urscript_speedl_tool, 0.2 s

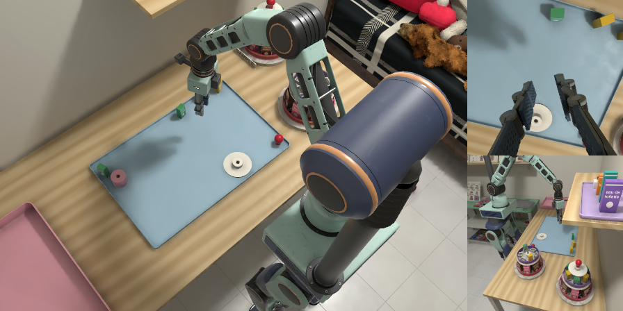R -77 1184 846, -5 100 3, 33 -1 94, 32. Base. Camera 1374, 2 87 49, 100 -2 0

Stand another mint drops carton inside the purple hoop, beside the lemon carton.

speedl(in_tool([0.158, -0.164, 0.048, -0.01, 0.04, 0.09]), a=5)
rq_move(196)
set_base([0.000, 0.000, 0.00])
